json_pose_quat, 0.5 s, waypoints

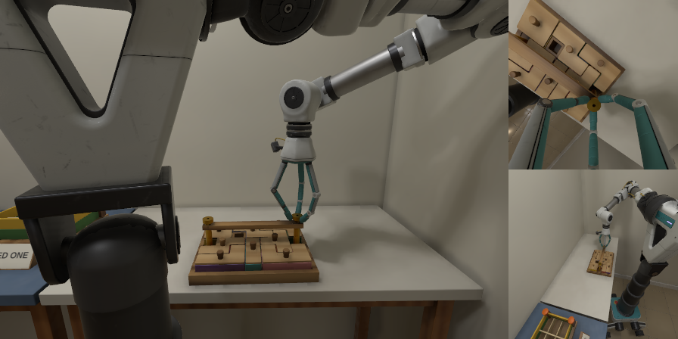R 234 -358 114, 0 0 -100, -15 -99 0, 21, tips 0 -15 199, 14 9 199, -16 10 199. Base. Camera -301 -80 382, 93 -29 -24, -30 -95 -1
{"arm": {"position": [0.234, -0.358, 0.114], "rotation": [0.002, -0.997, 0.077, 0.002], "gripper": 0.021, "thumb": [0.000, -0.015, 0.199], "index": [0.014, 0.009, 0.199], "middle": [-0.016, 0.010, 0.199]}, "base": [0.000, 0.000, 0.000]}

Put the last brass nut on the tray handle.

{"arm": {"position": [0.234, -0.361, 0.113], "rotation": [0.000, -0.784, 0.621, 0.002], "gripper": 0.006, "thumb": [0.000, -0.002, 0.195], "index": [-0.006, 0.001, 0.191], "middle": [0.006, -0.003, 0.190]}}
